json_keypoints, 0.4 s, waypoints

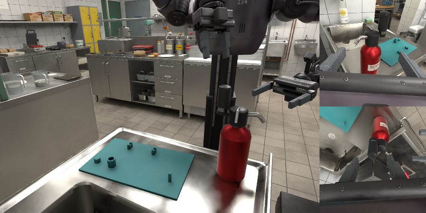R 439 -52 1220, 34 16 -93, -57 82 -7, 56. L 417 122 1090, 63 -75 -17, -76 -64 0, 110. Base. Camera 1043 -62 1299, -89 -24 -38, -25 97 -3
{"right": {"points": [398.0, -70.6, 1330.8, 460.6, -83.1, 1222.2, 417.4, -20.3, 1217.0]}, "left": {"points": [340.7, 212.7, 1110.7, 367.1, 80.5, 1089.6, 466.5, 164.2, 1089.8]}, "base": [0.0, 0.0, 0.000]}

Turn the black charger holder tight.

{"right": {"points": [400.3, -70.0, 1330.9, 462.5, -82.7, 1222.1, 419.5, -19.7, 1217.1]}, "left": {"points": [341.3, 215.8, 1117.9, 366.1, 83.0, 1098.1, 466.5, 165.6, 1097.3]}, "base": [0.3, -0.2, 0.000]}
